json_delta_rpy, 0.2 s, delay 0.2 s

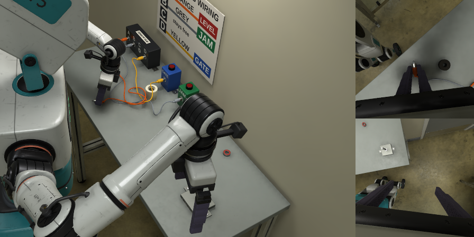R 384 -386 1273, 0 0 -100, 0 -100 0, 128. L 252 381 875, -25 6 -97, 25 97 0, 16. Base. Camera 181 -892 2062, 21 67 -71, 97 -22 8

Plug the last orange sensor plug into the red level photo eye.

{"left": {"position": {"x": 0.1, "y": 0.0, "z": 10.9}, "grip": 0.00}}
